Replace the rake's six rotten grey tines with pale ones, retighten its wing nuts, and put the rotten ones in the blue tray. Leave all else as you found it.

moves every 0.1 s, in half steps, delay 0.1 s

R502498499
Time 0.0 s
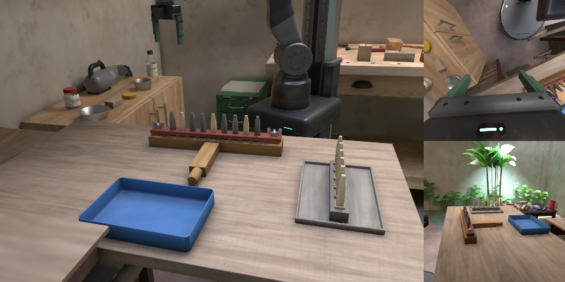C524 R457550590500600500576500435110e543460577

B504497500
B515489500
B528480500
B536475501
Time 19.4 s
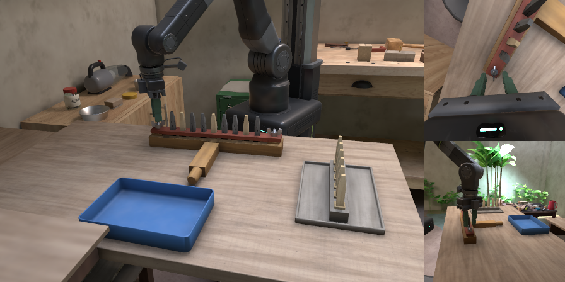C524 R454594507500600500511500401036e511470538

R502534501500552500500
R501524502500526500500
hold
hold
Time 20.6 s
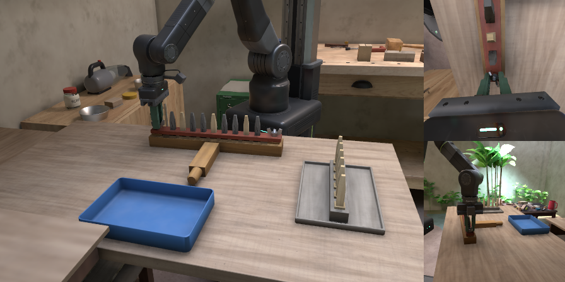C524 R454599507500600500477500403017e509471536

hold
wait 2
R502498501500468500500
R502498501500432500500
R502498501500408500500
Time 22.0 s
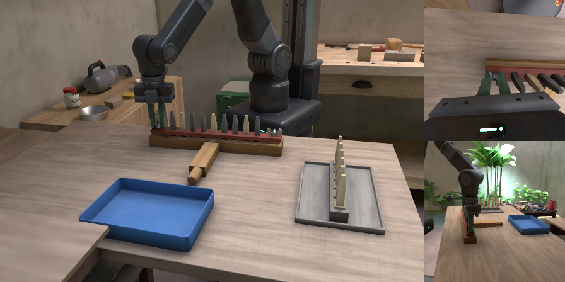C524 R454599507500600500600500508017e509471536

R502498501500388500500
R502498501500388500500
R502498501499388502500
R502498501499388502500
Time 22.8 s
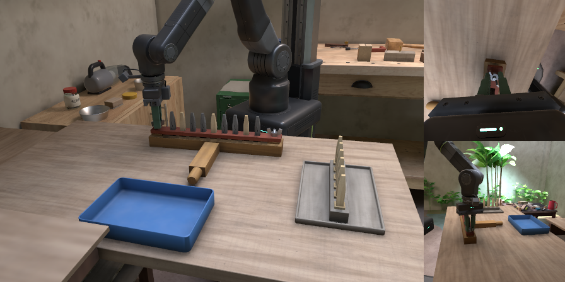C524 R454599507500600500483500599017e509471536

R502498501500420500500
R502498501500452500500
hold
hold
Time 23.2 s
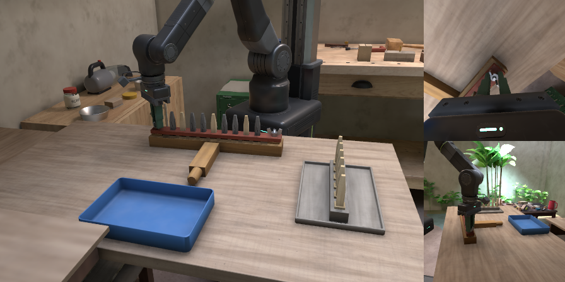C524 R454599507500600500447500585017e509471536

hold
R502500501500500500519
hold
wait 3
R501498502
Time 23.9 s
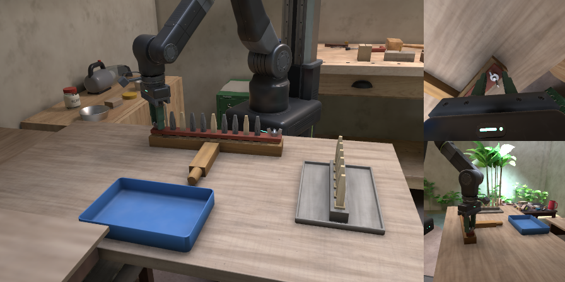C524 R454599507500600500447500585036e509471536

hold
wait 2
R502480501499518502500
R502464501499540502500
R501464502500572500500
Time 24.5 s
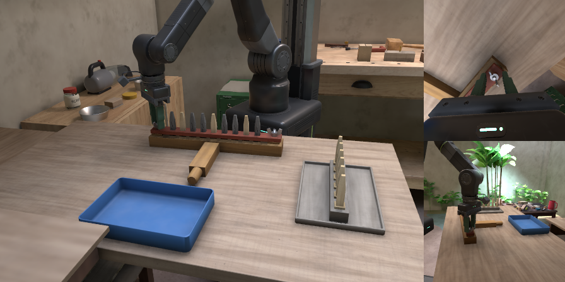C524 R454597507500600500455500589036e511470538

R499476502500598500500
R500488500500612500500
R502496501500616500500
R502498501500616500500
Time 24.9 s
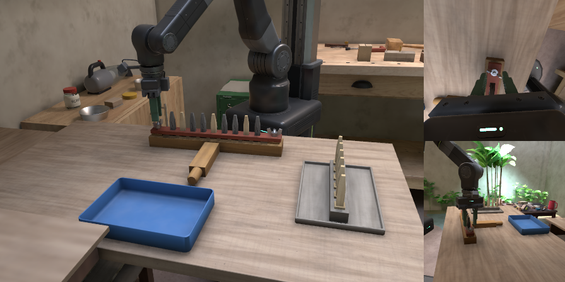C524 R454592507500600500526500596036e512469539

R502498501500616500500
R501498502500616500500
R501500502500616500500
R502500501500616500500
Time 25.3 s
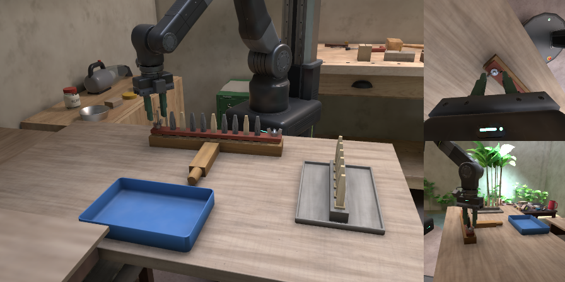C524 R454592507500600500591500542036e512469539

R502500501500614500500
R502498501499614502500
R501498502499616502500
R501498502498616499500
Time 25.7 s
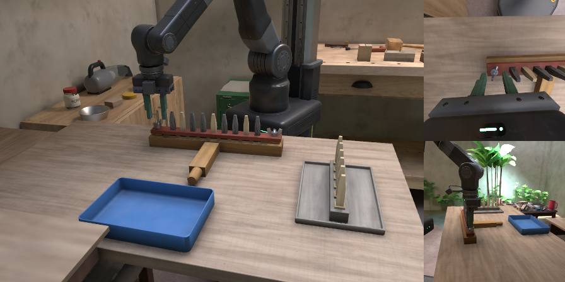C524 R454592507500600500591501459036e512469539

R502500501498616499500
R502500501500616500500
R502498501500616500500
R501498502500616500500
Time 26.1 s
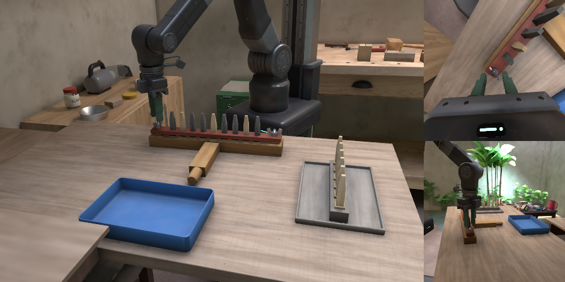C524 R454593507500600500528500404036e512469539

R501498502500616500500
R502500501500614500500
R502498501498614499500
R502498501498616501500
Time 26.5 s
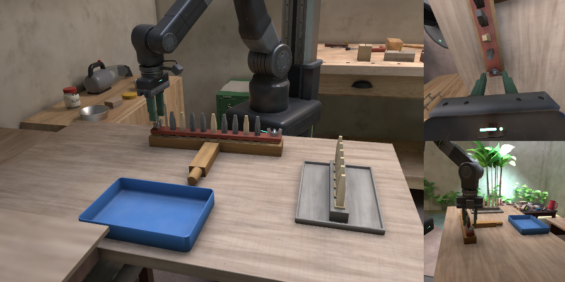C524 R454593507500600500446500416036e512469539

R501500502499616502500
R502506501500616500500
R502516501500610500500
R502528501500584500500
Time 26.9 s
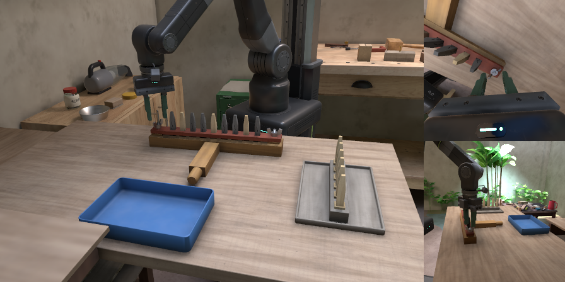C524 R454594507500600500401500487036e511469539

R502534501500556500500
R501524502500528500500
hold
hold
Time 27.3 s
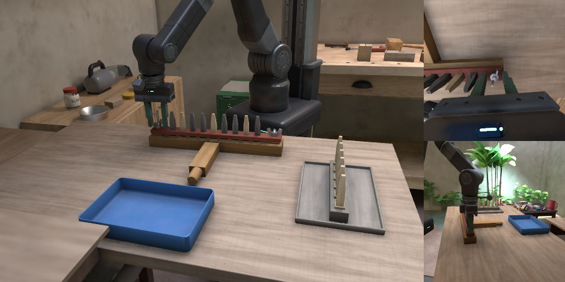C524 R454599507500600500403500522036e509471536

hold
R500498500500500500464
hold
hold
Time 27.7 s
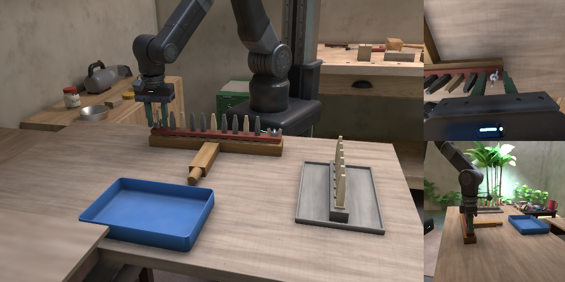C524 R454599507500600500403500522036e509471536

hold
hold
hold
hold
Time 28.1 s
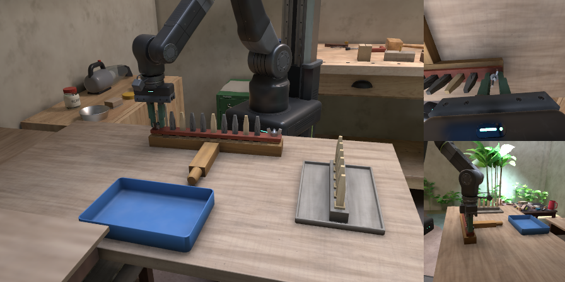C524 R454599507500600500403500522017e509471536

hold
R502498501499468502500
R502498501499434502500
R502498501500410500500
R502498501500398500500
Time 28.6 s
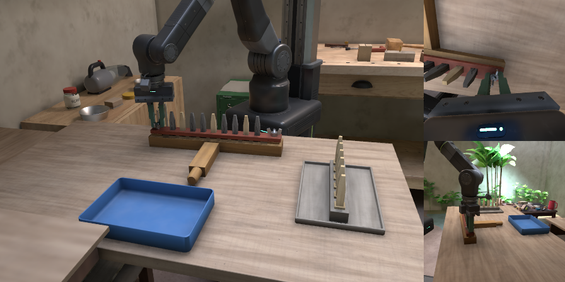C524 R454599507500600500402500481017e509471536

R502498501500392500500
R502498501500390500500
R502498501500390500500
R502498501500390500500
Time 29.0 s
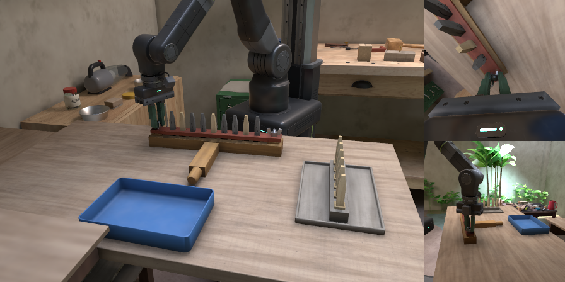C524 R454599507500600500446500416017e509471536

R502498501500390500500
R502498501500390500500
R502498501500390500500
R502498501500390500500
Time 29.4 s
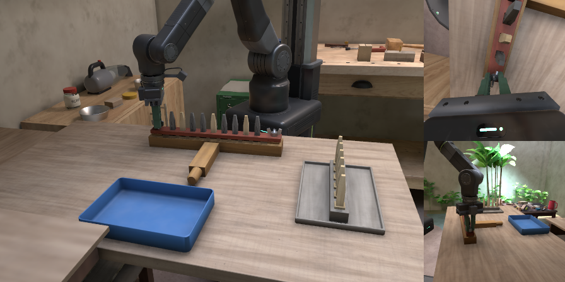C524 R454599507500600500525500403017e509471536

R502498501500390500500
R502498501500390500500
R502498501500390500500
R501498502500390500500
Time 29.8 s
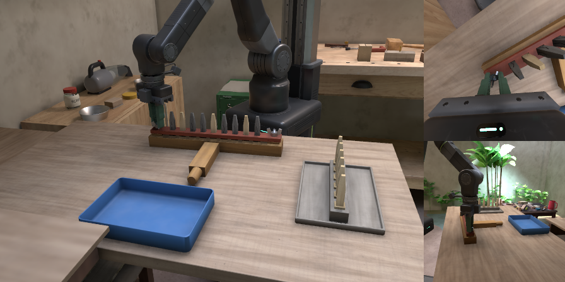C524 R454599507500600500588500452017e509471536

R501498502500390500500
R501498502502390501500
R502498501502390501500
R502498501500390500500
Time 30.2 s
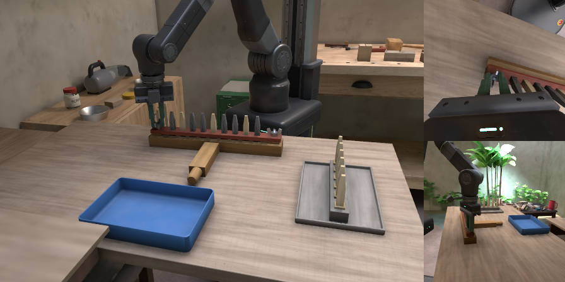C524 R454599507500600500595500532017e509471536

R502498501500390500500
R501498502500390500500
R501498502500390500500
R501498502500390500500
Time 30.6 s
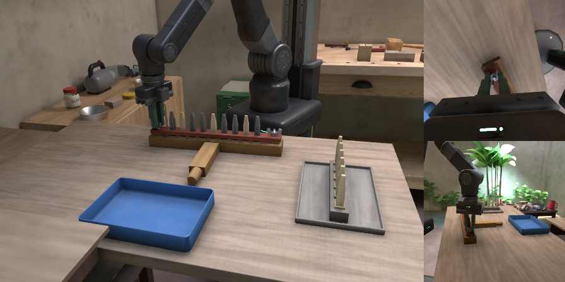C524 R454599507500600500541500591017e509471536

R502498501500390500500
R502498501500392500500
R502498501500404500500
R502498501500422500500
